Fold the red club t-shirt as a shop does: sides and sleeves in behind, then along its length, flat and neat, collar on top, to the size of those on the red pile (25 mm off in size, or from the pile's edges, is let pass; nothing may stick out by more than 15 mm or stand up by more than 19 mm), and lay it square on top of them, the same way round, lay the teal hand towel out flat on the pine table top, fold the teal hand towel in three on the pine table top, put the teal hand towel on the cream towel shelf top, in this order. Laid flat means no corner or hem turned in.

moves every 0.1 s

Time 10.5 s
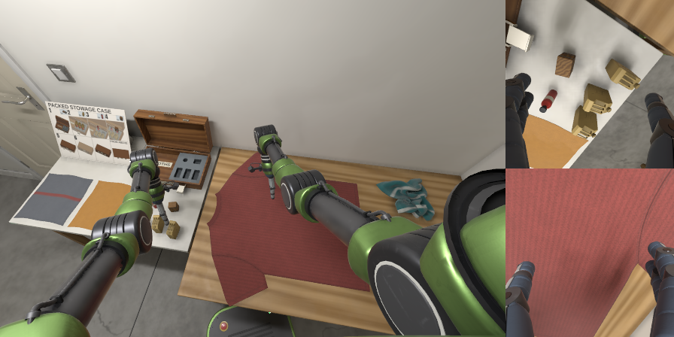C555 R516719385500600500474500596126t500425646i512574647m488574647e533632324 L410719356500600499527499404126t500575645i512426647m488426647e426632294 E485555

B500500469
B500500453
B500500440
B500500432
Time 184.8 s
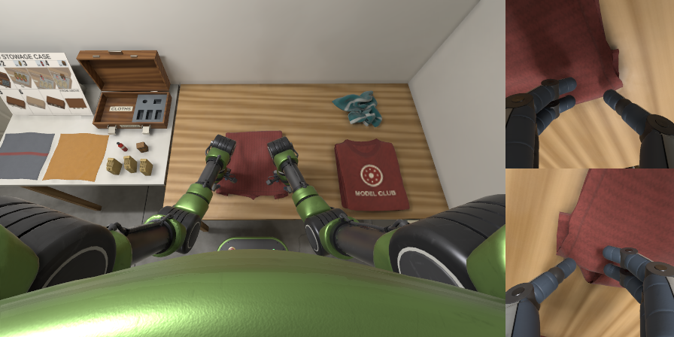C568 R532743332500600502450498586031t500475645i512523647m488523647e549654270 L465743334500600502450502413031t500525645i512477646m488476646e451654271 E500568

R500508497 L500508497
R500504498499500500500 L500504498499500500500
hold
hold
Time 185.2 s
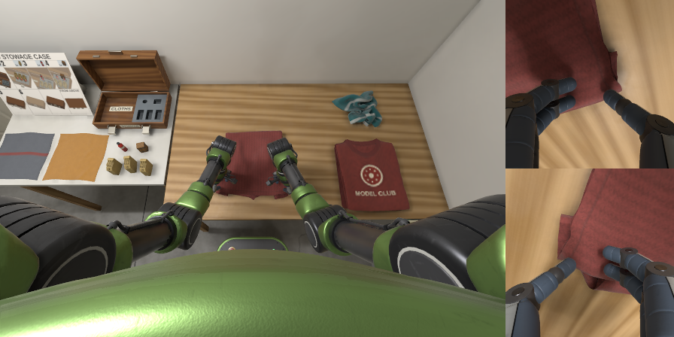C568 R532746331500600500450500587031t500475645i512523647m488523647e548654272 L465746333500600500450500413031t500525645i512477646m488476646e452653273 E500568

hold
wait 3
R500499498 L500500498
hold
hold
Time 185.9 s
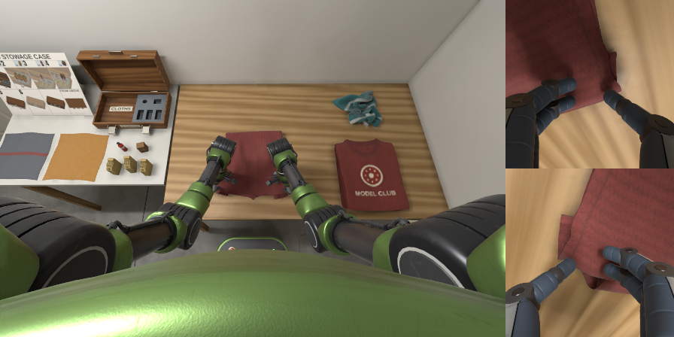C568 R532745331500600500450500587031t500475645i512523647m488523647e548654271 L465746333500600500450500413031t500525645i512477646m488476646e452653272 E500568

hold
R500502499 L500501498
R500505498 L500504498
R500508498501500501500 L500507497501500499500
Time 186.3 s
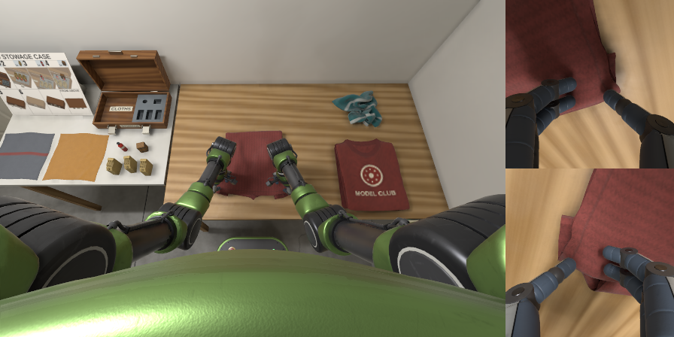C568 R532747331500600500450500587031t500475645i512523647m488523647e548654272 L465747332500600500450500413031t500525645i512477646m488476646e452653272 E500568

R499510497 L500509497
R499511497502500501500 L500510496501500499500
R499511497 L500511497
R500509498 L500509497501500500500t500496499i500503499m500503500
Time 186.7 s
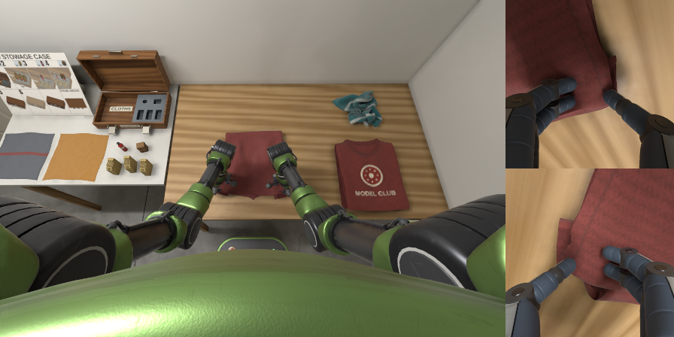C568 R532751330499600502450498587031t500475645i512523647m488523647e548654272 L465750332501600501450501413031t500525645i512477646m488476646e452653273 E500568

R500507498 L500507498t500492498i500506499m500506499
R500504498 L500504498501500500500t500491497i500507498m500507498
R500502498 Lt500494499i500505499m500505499
Lt500498500m500502500
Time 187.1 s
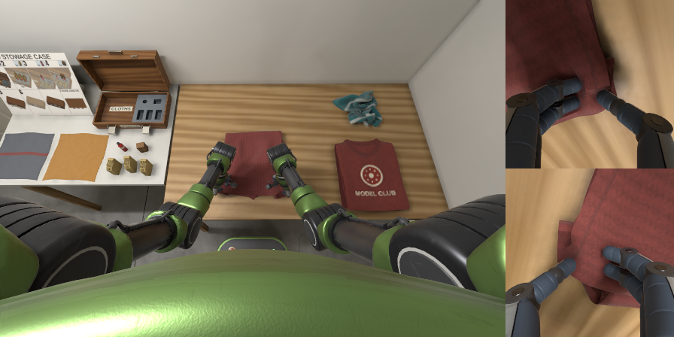C568 R532752330499600502450498587031t500475645i512523647m488523647e548653272 L465752331501600502450502413017t500516643i512483645m488482645e452653273 E500568

Lt500501501i500500501m500500501
Lt500502501
Lt500502501
Lt500502501
Rm500499500 Li500499501m500500501
Rt500501500i500499500
R499500500t500505500i500495500m500495500 L500500500t500494498i500505499m500505499
R499500501 L501500502t500483493i500513495m500513495
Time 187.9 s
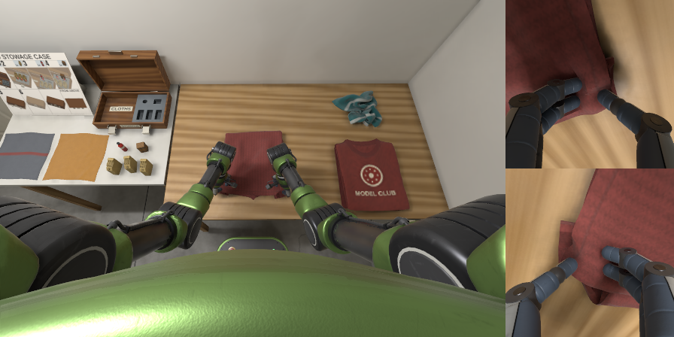C568 R532752330499600502450498587026t500478645i512521647m488522647e548653273 L465752331501600502450502413015t500516644i512484646m488483646e452653273 E500568

R498500503t500505500i500495500m500495500 L502500503t500475487i500521491m500521491
R498500504t500505500i500495500m500495500 L503500504t500479489i500518492m500519492
R497500504t500505500i500495500m500495500 L503499504t500486493i500514495
R497500504t500505500i500495500m500495500 L502499504m500514495
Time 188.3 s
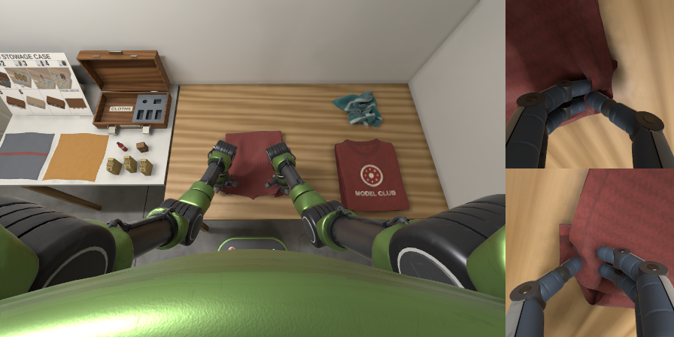C568 R531752331499600502450498587016t500483646i512515647m488516647e547653274 L466752333501600502450502413000t500505639i512493643m488492643e452652275 E500568

R498500503t500505500i500495500m500495500 L502500502t500486493i500514494
R498500502t500506500i500495500m500495500 L502500502t500485493m500514494
R499500501t500506500i500495500m500495500 Lt500484492i500514493m500515493
Rt500506500i500494500m500495500 Li500515493
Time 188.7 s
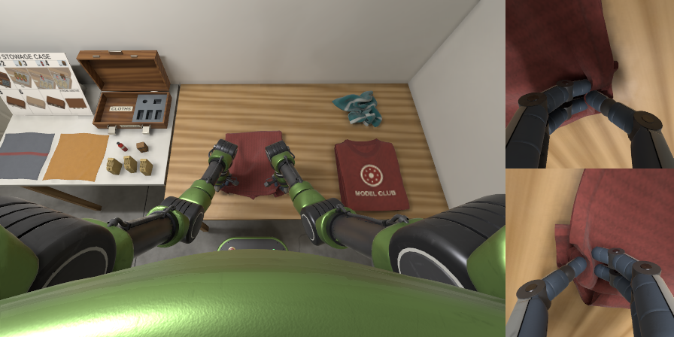C568 R530752332499600502450498587005t500488646i512510647m488511647e546652276 L466752334501600502450502413000t500504640i512493644m488492644e453652276 E500568

Rt500506500i500494500m500494500 Lt500484491
Rt500507500i500494500m500494500
Rt500503499i500493499m500493499 Lm500516493
Ri500492499m500492499
Rm500491498 Lm500516492
Rt500511495i500492496m500492496 Lt500483491i500516492
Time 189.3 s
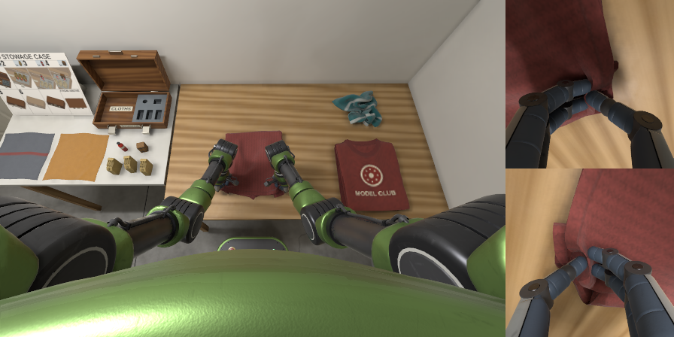C568 R530752333499600502450498587001t500488647i512506649m488507648e546652276 L466752334501600502450502413000t500504640i512493644m488492644e453652276 E500568

Rt500523489i500484491m500485492
Rt500532481i500477486m500478487
Rt500534479i500474485m500476486
Rt500533480 Lm500517492
hold
Lt500483490
Li500517492
R500499499501500500500 L500498500
R500496501502501500500 L500496501501499500500
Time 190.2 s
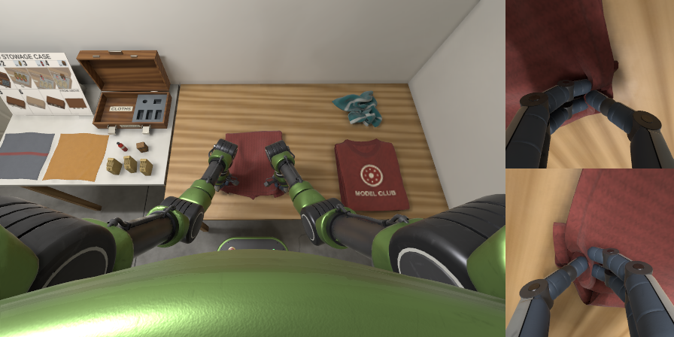C568 R530752333499600502450497587000t500490646i512506648m488507647e546652276 L466752334501600502450502413000t500504641i512493644m488492645e453652276 E500568

R501492503503502500500 L500492503503498500500
R501489506503502500500 L500489505504497500500
R500485508505503499500 L500486507505497501500t500482490
R500482511506504499500 L500483510506497501500
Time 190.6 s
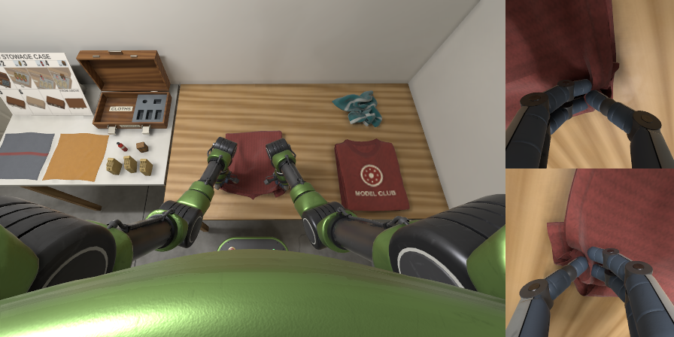C568 R530748335500600507453494588000t500490646i512506648m488507647e547653273 L466748336500600507453506412000t500504641i512493644m488493645e452653274 E500568

R500480513507504500500 L500481512507496500500
R500480515508504500500 L500480513508496499500m500517491
R500480516509504500500 L500480514509496499500i500517491
R500479517509505501500 L500479517509496500500
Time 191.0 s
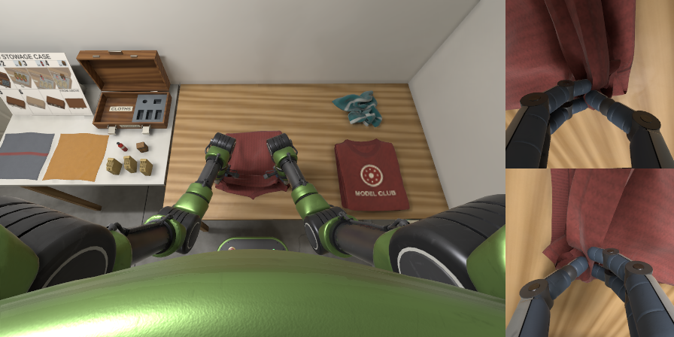C568 R530741341500599517457485589000t500490646i512506648m488507647e548654270 L466741342500599517457515411000t500504641i512493644m488492645e451654270 E500568

R501479518510505501500 L500479518510495499500
R501478520511505501500 L501478519511495499500
R501479521511504501500 L501479519511495499500
R501480521511504501500 L501480520511496499500
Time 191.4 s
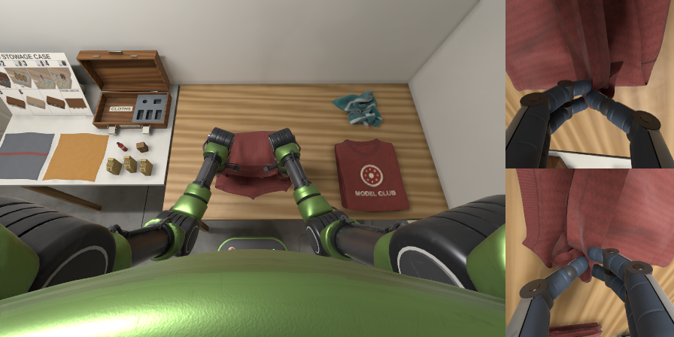C568 R531733349500596529462473589000t500490646i512506648m488507647e549654268 L466733349500596529463527411000t500504641i512493644m488492645e450654268 E500568

R501483518509503501500 L501483517509497499500
R501486514508503501500 L500486514508497499500
R501491509 L500491509
R500495504503501500500 L500495504
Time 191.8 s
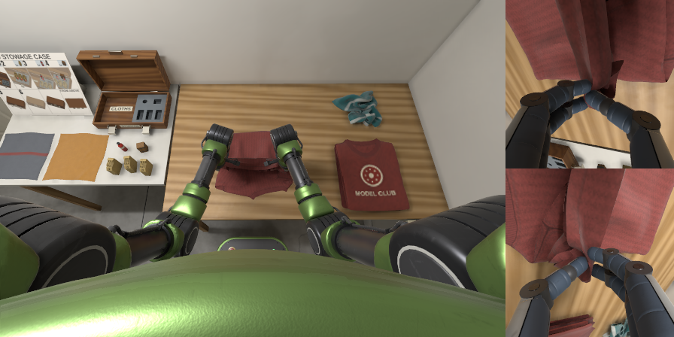C568 R531729354500593537466465587000t500490646i512506648m488507647e550655267 L466729354500593537466535412000t500504641i512493644m488492645e450655267 E500568

L500498501501500500500
L500499499
hold
hold
hold
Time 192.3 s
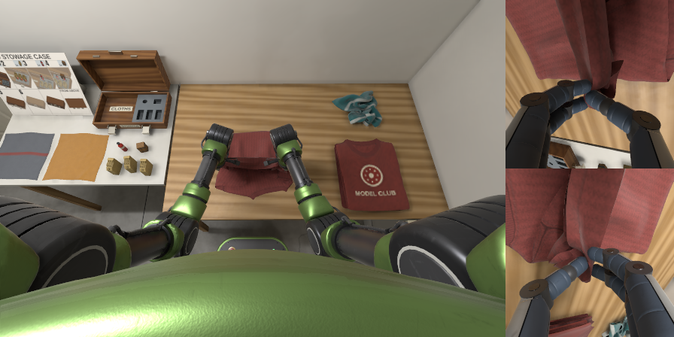C568 R531729354500593537466465587000t500490646i512506648m488507647e550655267 L466729354500593537466535413000t500504641i512493644m488492645e450655267 E500568

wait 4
R501496501502501501500 L500496501502499499500
R501492504504502501500 L501492504504498499500
R501487509506503502500 L501487508506497499500
R500484513508504502500 L501483512508496498500
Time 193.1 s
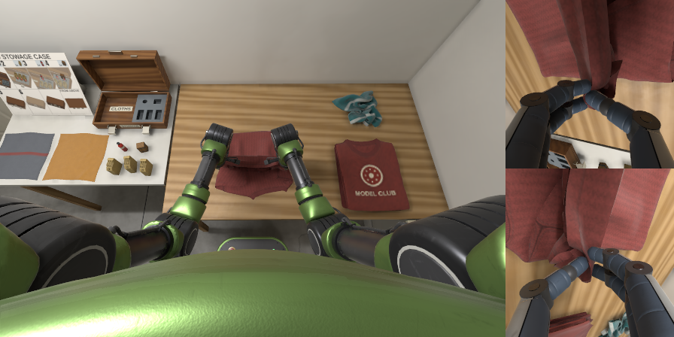C568 R531727356500591541468461586000t500490646i512506648m488507647e550655266 L467727356500591541468539413000t500504641i512493644m488492645e449655266 E500568

R500481517510505502500 L501481516510495497500
R500480520512505503500 L500480520512495497500
R500480522513505503500 L501481522513495497500
R500482524513505503500 L501481523513495497500
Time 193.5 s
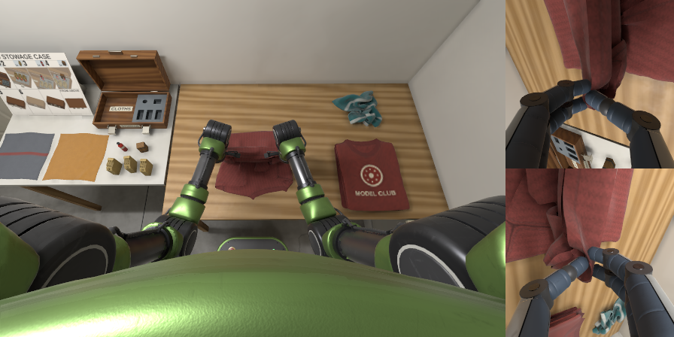C568 R531720363500585552474449582000t500490646i512506648m488507647e551655265 L467720363500585552474551418000t500504641i512493644m488492645e449655265 E500568

R500484525513505503500 L501483524513495496500
R500485527513505504500 L500485526513495496500
R501487528513505504500 L500488528513495496500
R501488529513504504500 L500489529513496497500
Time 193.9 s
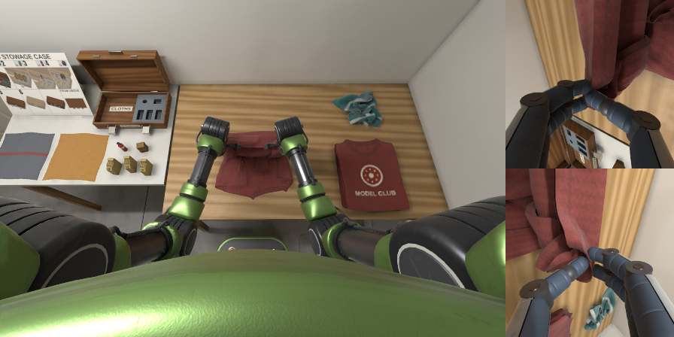C568 R531715373500576565482436575000t500490646i512506648m488507647e551655267 L467715373500576565482564425000t500504641i512493644m488492645e449655266 E500568

R501490531513504503500 L500490531513496497500
R500492532513503503500 L500491532513497496500
R500493532513503503500 L500492532513497496500
R500494530512503503500 L500494530511497497500
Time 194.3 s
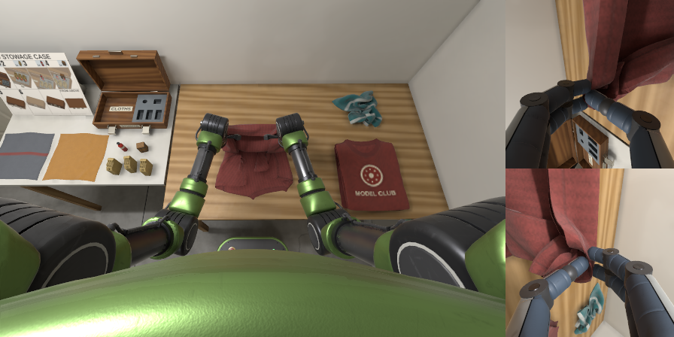C568 R531712385500565576487425565000t500490646i512506648m488507647e550654270 L467712384500565576488575435000t500504641i512493644m488492645e449654269 E500568

R500495525509502503500 L500495525509498498500
R500497519507501502500 L500497519507498498500
R500498511 L500498511
hold
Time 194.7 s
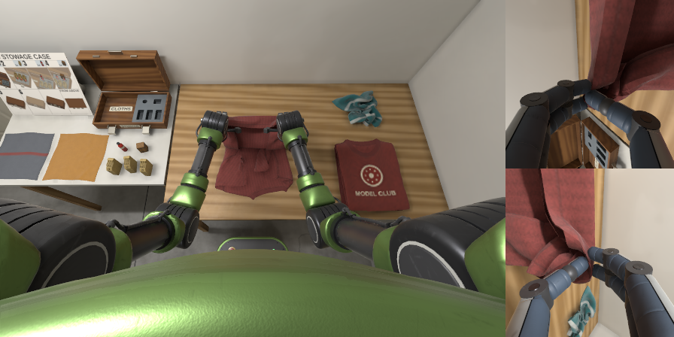C568 R531710393500558582491419558000t500490646i512506648m488507647e549653273 L467710392500558582491581442000t500504641i512493644m488492645e450653273 E500568

hold
hold
hold
hold
